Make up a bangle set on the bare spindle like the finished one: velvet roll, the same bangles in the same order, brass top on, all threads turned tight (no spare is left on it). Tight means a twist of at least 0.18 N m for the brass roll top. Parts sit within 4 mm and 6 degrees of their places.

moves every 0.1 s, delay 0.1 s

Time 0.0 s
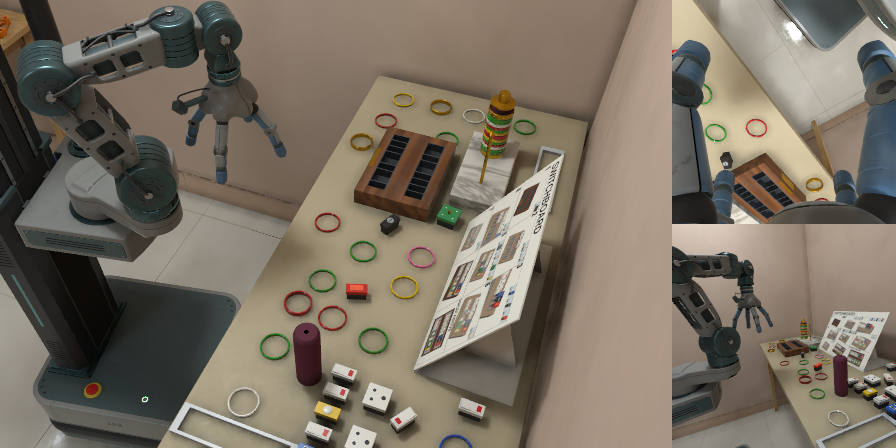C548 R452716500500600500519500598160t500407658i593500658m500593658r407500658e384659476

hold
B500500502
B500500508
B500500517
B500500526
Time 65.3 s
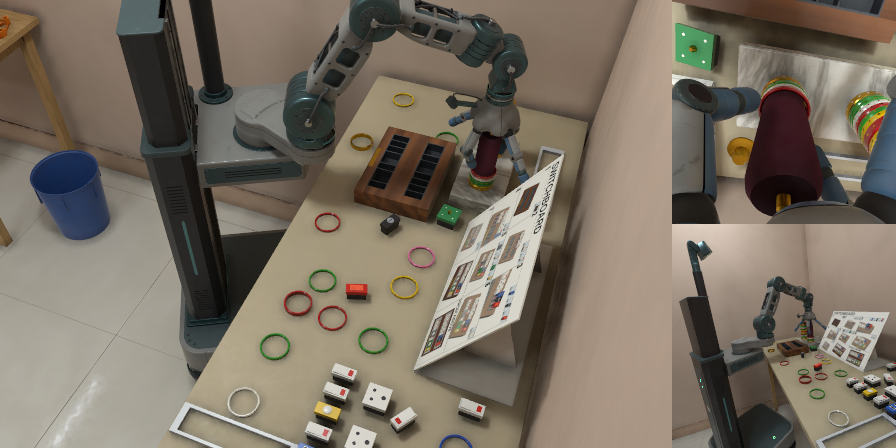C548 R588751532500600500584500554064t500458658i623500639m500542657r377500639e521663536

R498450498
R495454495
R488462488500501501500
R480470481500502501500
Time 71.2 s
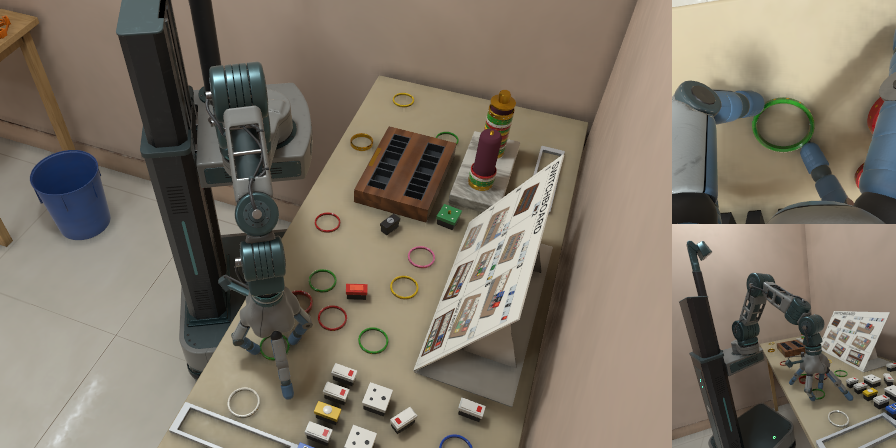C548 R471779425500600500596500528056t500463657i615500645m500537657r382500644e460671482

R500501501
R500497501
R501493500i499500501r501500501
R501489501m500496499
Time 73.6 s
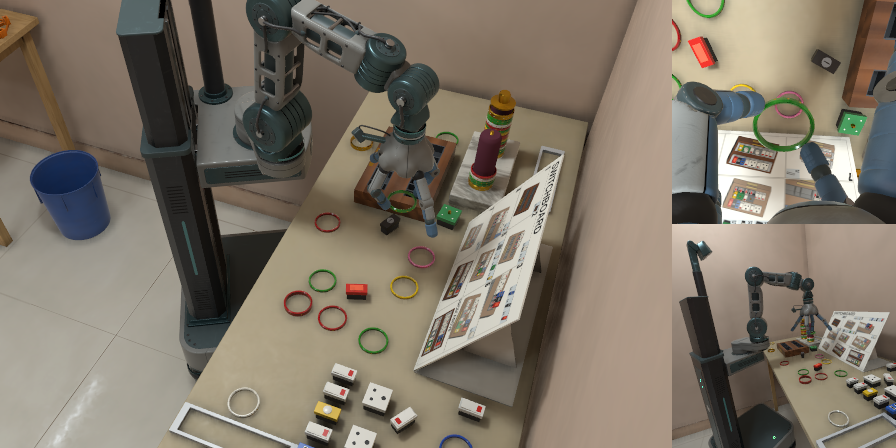C548 R537736486500600499590501544055t500463657i618500644m500537657r387500646e477655523

R539487537501497500500
R539488537501497499500
R539489537500497499500
R539489537500497500500
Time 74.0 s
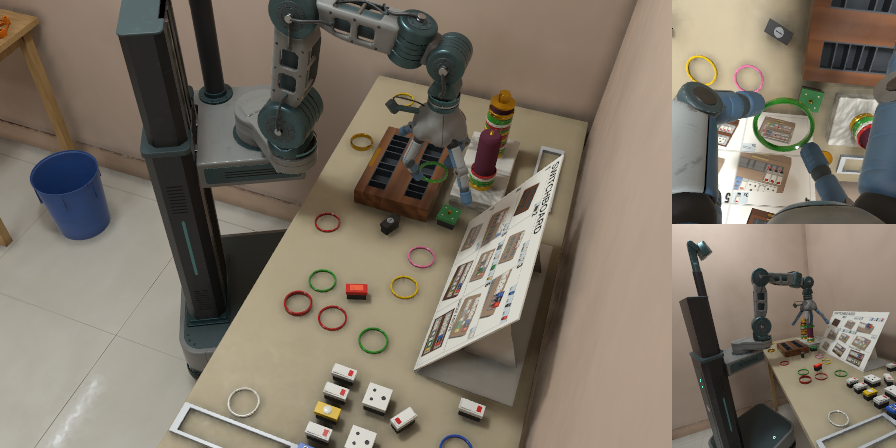C548 R554731501500600500588500547055t500463657i618500644m500537657r387500646e486655526

R540491538500497500500
R541492537500497500500
R540493538501497500500
R539496537501497499500
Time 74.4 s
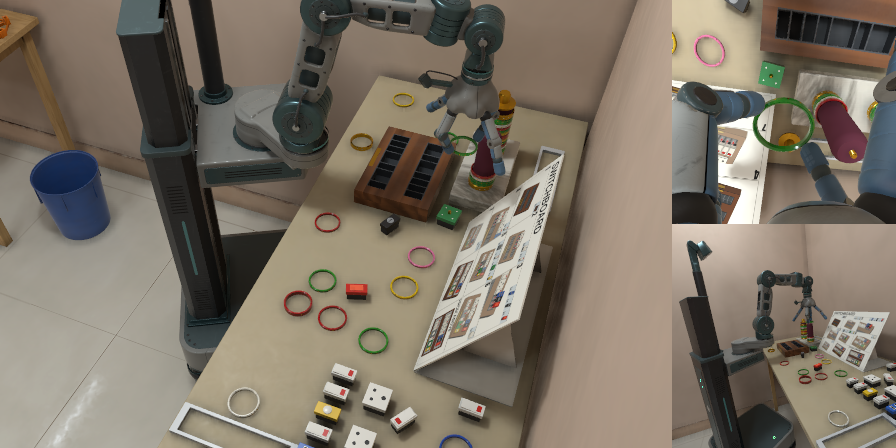C548 R571727517499600500586501551055t500463657i618500644m500537657r387500646e499656531

R537500535500497499500
R533504531
R523509522
R512511511
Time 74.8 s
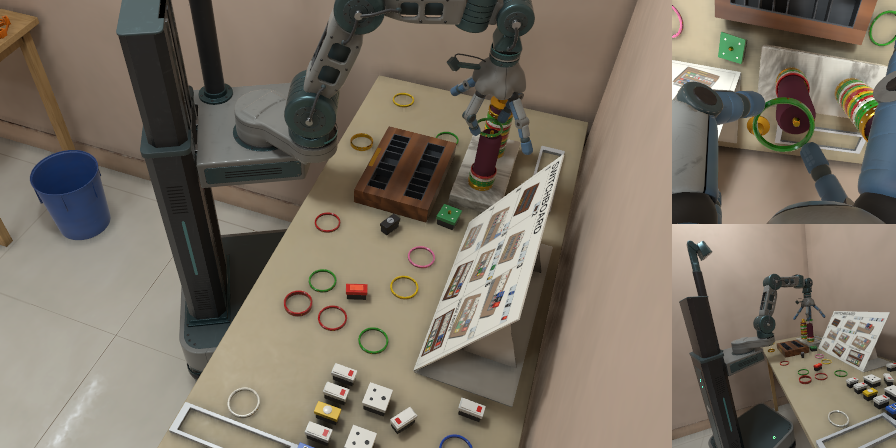C548 R586727531499600500584501554055t500463657i618500644m500537657r387500646e514659536

R504507504
hold
hold
hold
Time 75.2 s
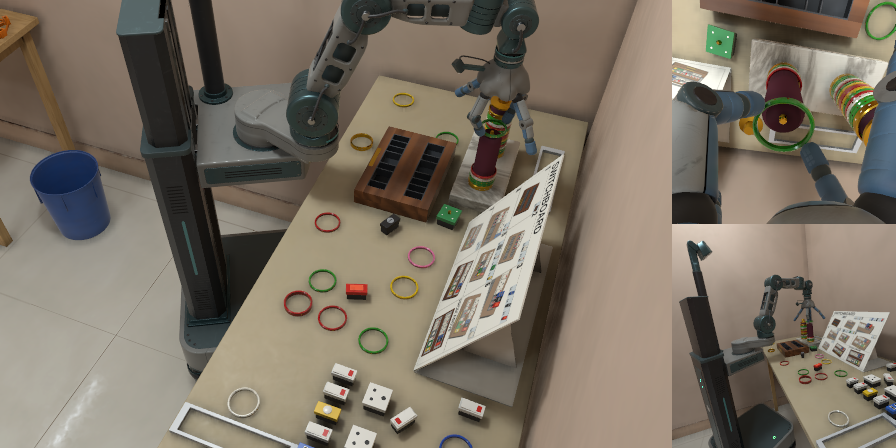C548 R589730533500600500584500554055t500463657i618500644m500537657r387500646e517660538

hold
hold
R500509500
R499518500
R499526500
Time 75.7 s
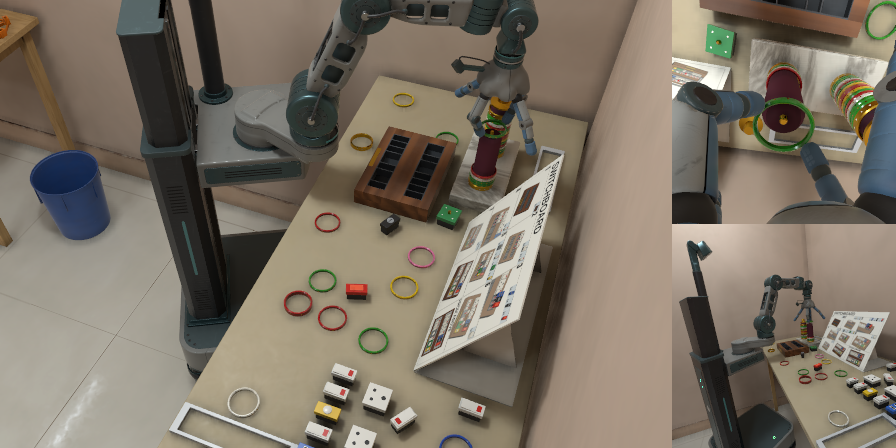C548 R588732533500600500584500554055t500463657i618500644m500537657r387500646e517660537

R500531500e504504495
R500539500
R500544499
R500540500
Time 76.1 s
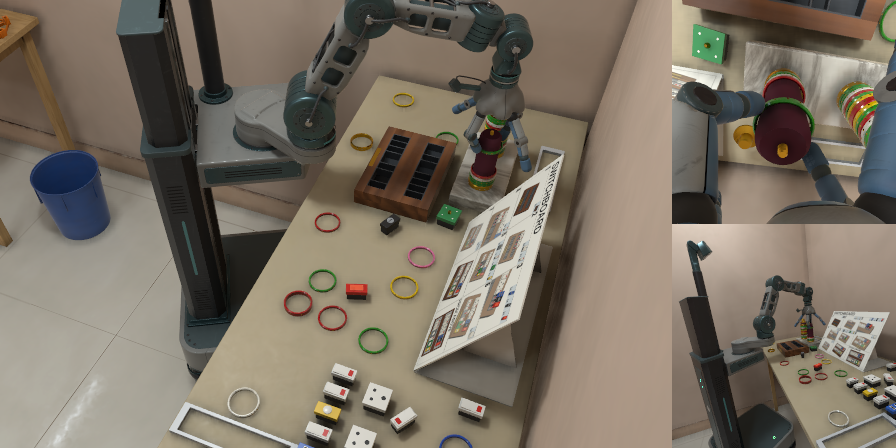C548 R588744533500600500584500554055t500463657i618500644m500537657r387500646e519661536

R500531500m500497499
R499517500t500501500m500499500
R499506500t500499500m500501500
R500501500t500497500m500503500
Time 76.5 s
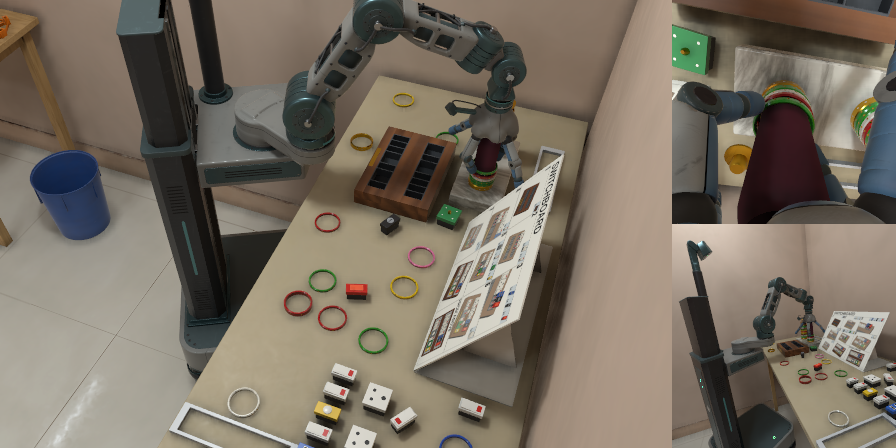C548 R588758532500600500584500554056t500463658i618500644m500538657r387500646e522664535

R500500500t500496500m500504500
Ri502500499m500503500r497500498
Rt500498500i504500497r493500495
Ri505500496m500501500r493500495
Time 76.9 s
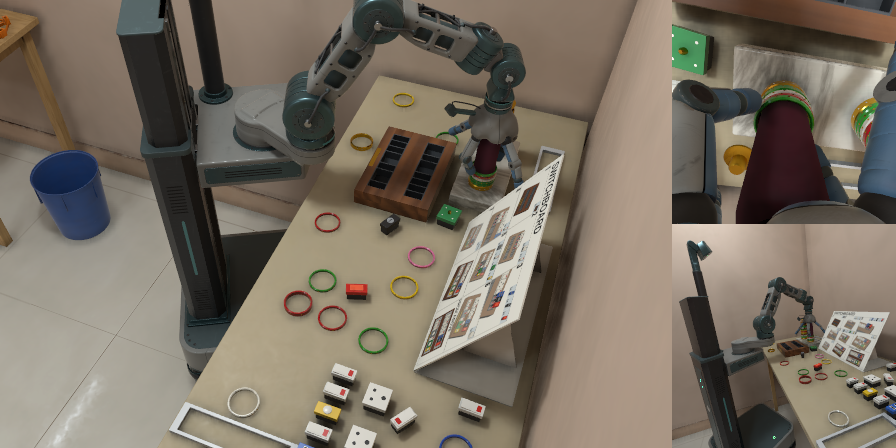C548 R588758532500600500584500554063t500459658i618500643m500541657r385500645e522664535

Ri504500496r493500495
R500493500i503500497r495500496
R500481500
R500466500
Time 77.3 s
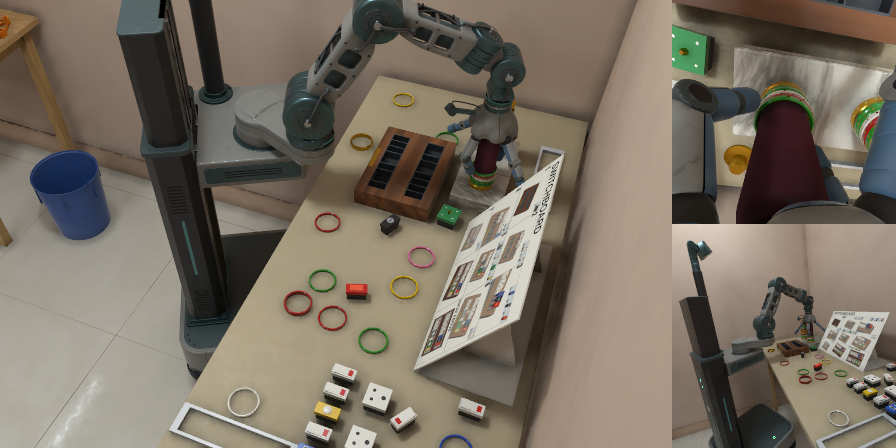C548 R588757532500600500584500554064t500458658i623500639m500542657r377500639e522663535

R500453500i501500499
R499446499500502500500
R498444496500505501500
R494449490500510501500
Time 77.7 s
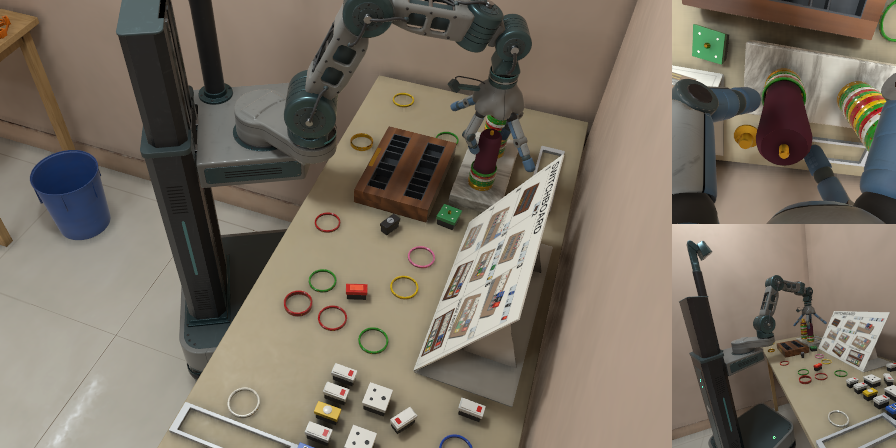C548 R588736532501600500585499552065t500458658i624500638m500542657r376500638e516660537

R489457482500515501500
R482467473500518500500
R476477465500519500500
R473487460500519501500e479497484
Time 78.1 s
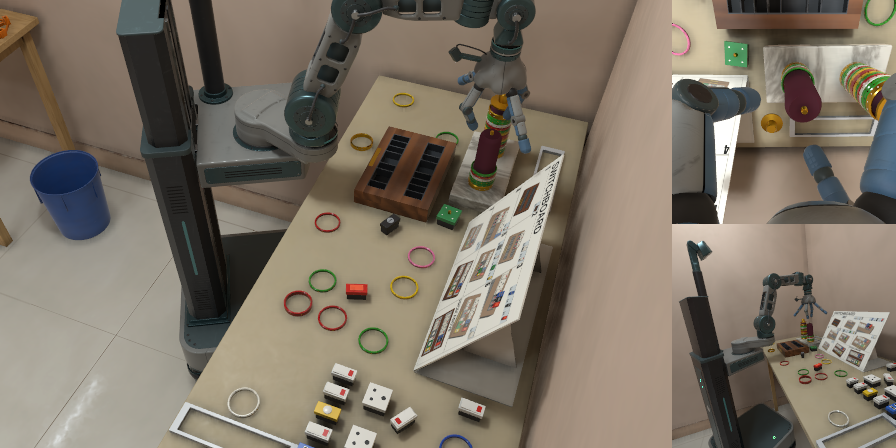C548 R583720525500600500594500535065t500458658i624500638m500542657r376500638e512658535

R472496457500519501500
R471503456500520500500
R471508457500520500500
R472512459500520501500
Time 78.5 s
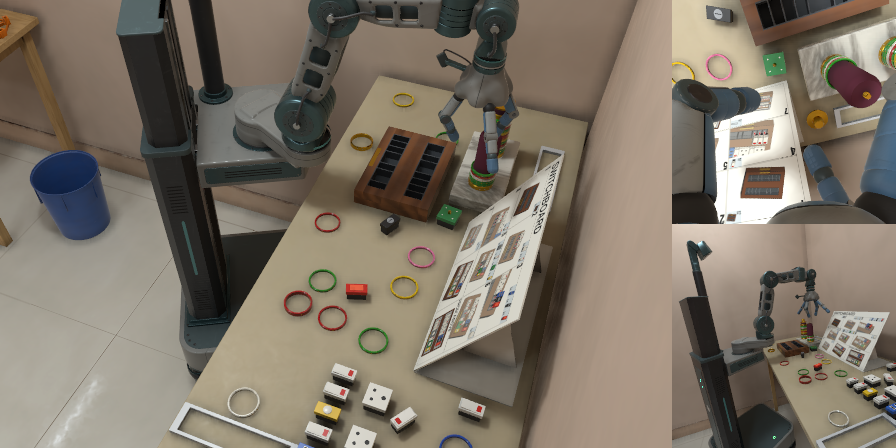C548 R571718508500600500600500507065t500458658i624500638m500542657r376500638e502657529

R473516459500520500500
R473520460500519500500
R473522461500519500500
R475525462500520500500
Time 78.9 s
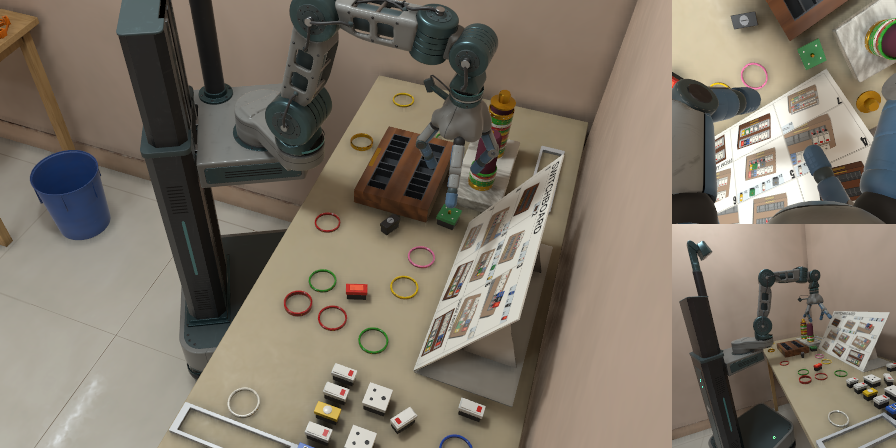C548 R559724491500600500598500478065t500458658i624500638m500542657r376500638e495656524

R476528464499520500500
R477531466499520500500
R478533468500519500500
R480536470500519500500
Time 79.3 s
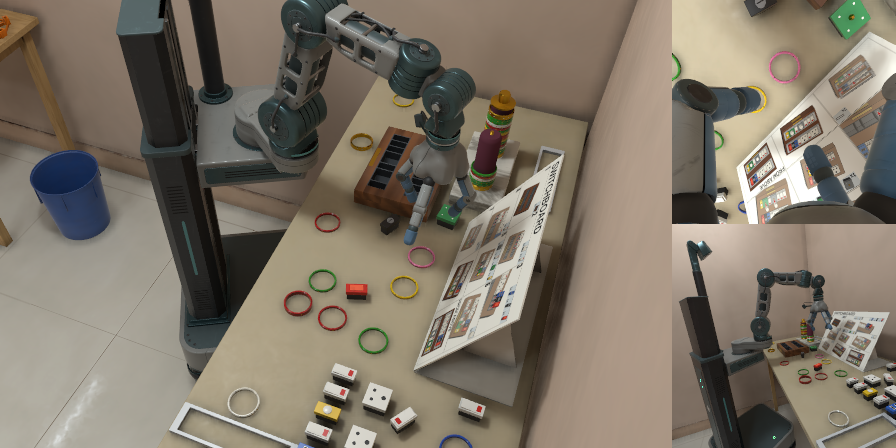C548 R549736475500600500587500451065t500458658i624500638m500542657r376500638e493657519

R482539472499520500500
R484543477499520500500
R487545482499519500500
R491542488500514500500
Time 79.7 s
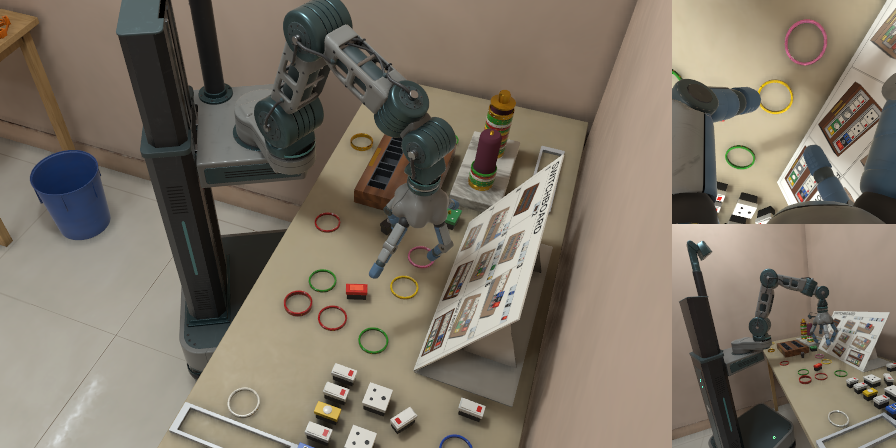C548 R541753464500600500569500428065t500458658i624500638m500542657r376500638e494659511

R496534494
R499522498
R500509499499500500500
R500501500
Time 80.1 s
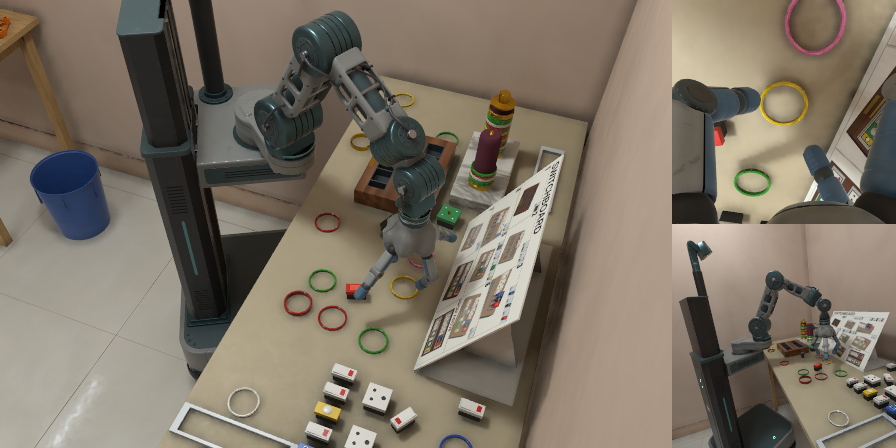C548 R538768460500600501560501420065t500458658i624500638m500542657r376500638e498663505

hold
hold
R500510501500499500500t500503499m500497499
R500520501i498500502m500496499r502500502
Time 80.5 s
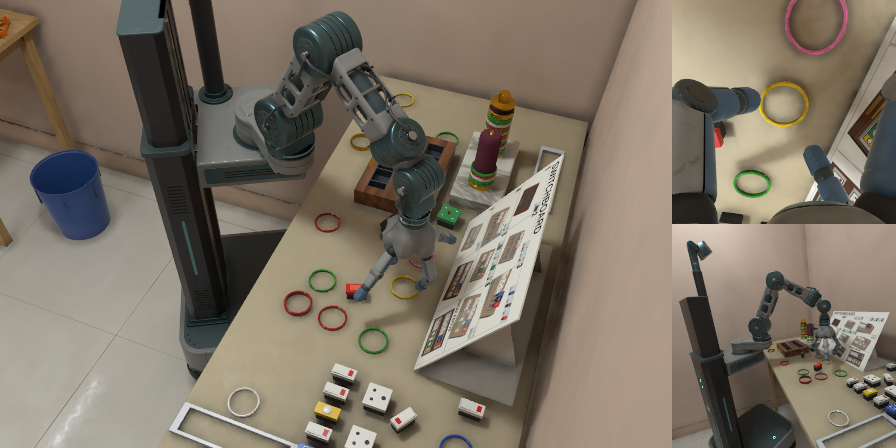C548 R538768460500600500559500420065t500458658i624500638m500542657r376500638e498663505

R499524501500499500500t500502500i499500500m500498500r501500500
R499521501t500501500i498500502m500497500r502500502
R499516501t500499501i501500499m500501501r499500499
R500512500t500504501m500496501
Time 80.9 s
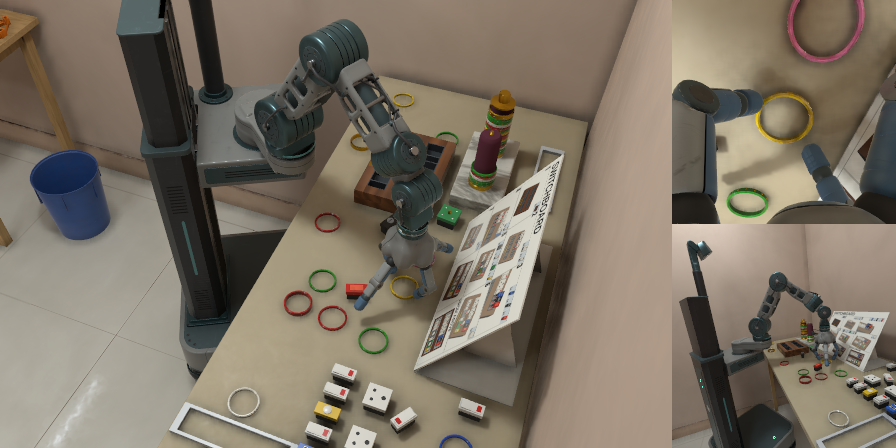C548 R538777461500600500560501420059t500461657i623500639m500539657r377500639e501665502

R500508500t500504500
R500506501t500502500m500498500
Rt500503499i498500502m500495499r502500501
Ri497500503r503500503
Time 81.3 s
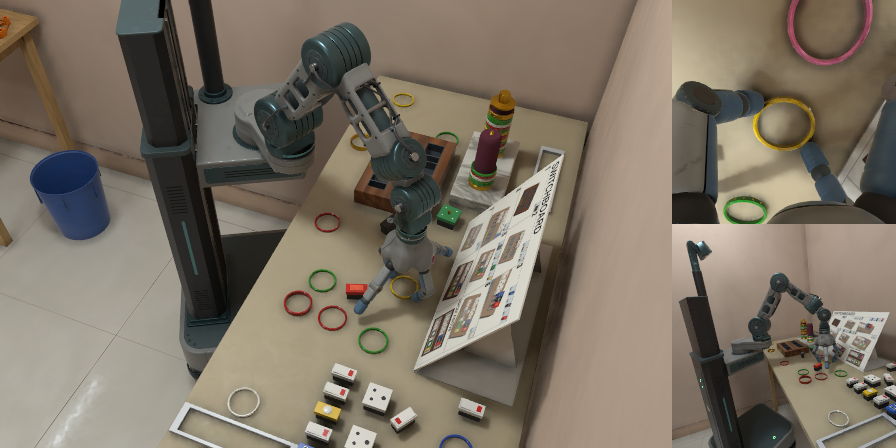C548 R538779461500600500560500420056t500462657i623500639m500537657r377500639e502666501

Ri496500504r505500504
Rr507500505
hold
Ri498500501r504500503
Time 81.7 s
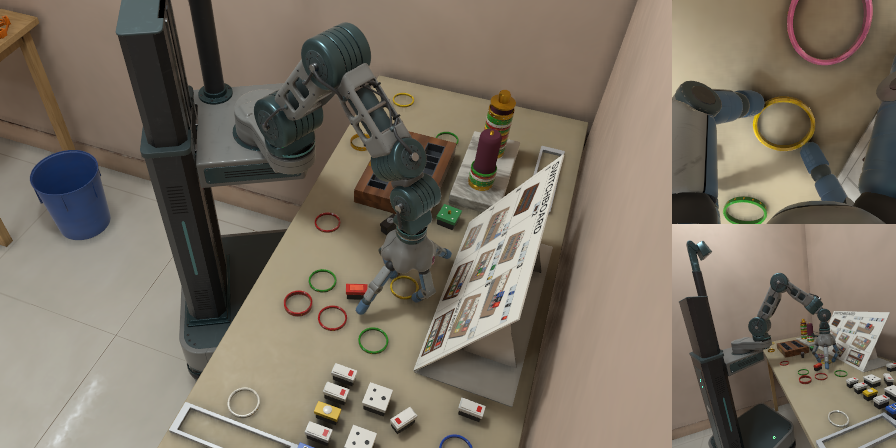C548 R538779461500600500560500420056t500462657i620500642m500537657r383500644e502666501

hold
Ri498500501
R500502501i496500503r501500501
R500497501e495499500
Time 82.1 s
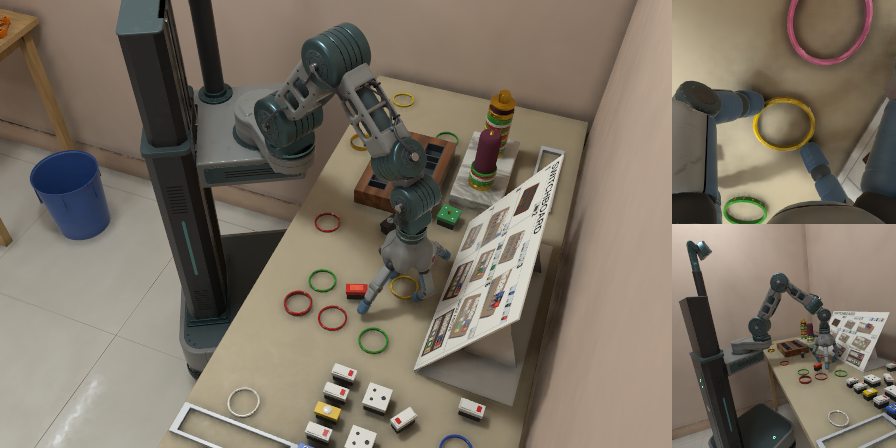C548 R538779461500600500560500420056t500462657i617500643m500537657r386500646e502666501

R500493501
R499489500
R501481500500497500500i499500501
R501472501500494500500
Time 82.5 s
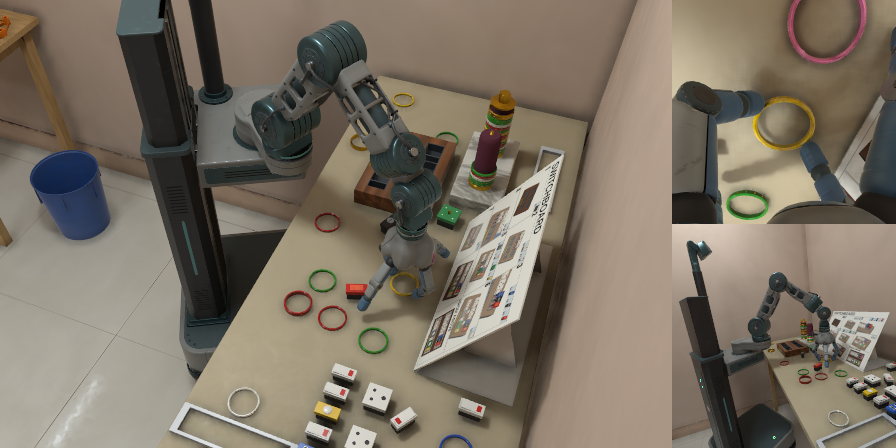C548 R538776461500600500561500421055t500463657i614500646m500537658r386500646e500665501

R502461503500489500500
R504454506500484500500
R507452509500481500500
R509451513501480500500
